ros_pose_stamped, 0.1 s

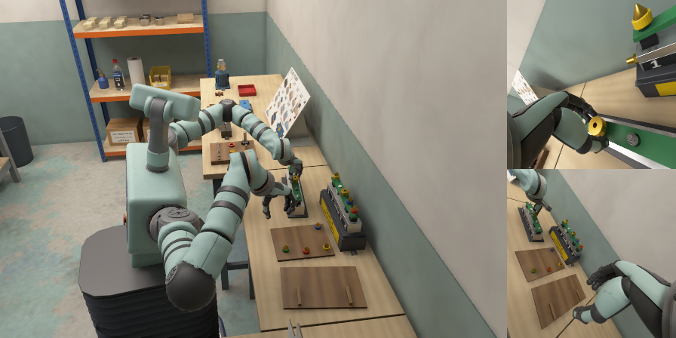R 348 -273 335, 0 0 -100, 98 17 0, 42, tips 13 12 105, 18 66 105, 3 67 105. L 579 176 100, 0 0 -100, -78 -63 0, 37, tips 13 -15 104, 18 -64 105, 3 -64 105. Base. Camera 76 -1029 1002, 22 80 -55, 96 -27 -1
right_pose: {position: {x: 0.3483, y: -0.2728, z: 0.3346}, orientation: {x: -0.642, y: -0.766, z: 0.000, w: 0.001}}
right_gripper: {position: 0.0419}
right_thumb: {thumb_x: 0.0130, thumb_y: 0.0119, thumb_z: 0.1047}
right_index: {index_x: 0.0183, index_y: 0.0662, index_z: 0.1055}
right_middle: {middle_x: 0.0034, middle_y: 0.0666, middle_z: 0.1053}
left_pose: {position: {x: 0.5785, y: 0.1765, z: 0.0996}, orientation: {x: 0.903, y: -0.430, z: 0.001, w: 0.000}}
left_gripper: {position: 0.0369}
left_thumb: {thumb_x: 0.0127, thumb_y: -0.0145, thumb_z: 0.1045}
left_index: {index_x: 0.0183, index_y: -0.0640, index_z: 0.1051}
left_middle: {middle_x: 0.0033, middle_y: -0.0641, middle_z: 0.1050}
base: {forward: 0.0000, left: 0.0000, turn_left: 0.000}

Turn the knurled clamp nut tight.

right_pose: {position: {x: 0.3484, y: -0.2726, z: 0.3347}, orientation: {x: -0.642, y: -0.766, z: 0.000, w: 0.001}}
right_gripper: {position: 0.0424}
right_thumb: {thumb_x: 0.0132, thumb_y: 0.0111, thumb_z: 0.1046}
right_index: {index_x: 0.0183, index_y: 0.0663, index_z: 0.1055}
right_middle: {middle_x: 0.0034, middle_y: 0.0670, middle_z: 0.1054}
left_pose: {position: {x: 0.5783, y: 0.1757, z: 0.1001}, orientation: {x: 0.915, y: -0.402, z: 0.000, w: 0.000}}
left_gripper: {position: 0.0370}
left_thumb: {thumb_x: 0.0128, thumb_y: -0.0144, thumb_z: 0.1045}
left_middle: {middle_x: 0.0033, middle_y: -0.0644, middle_z: 0.1050}
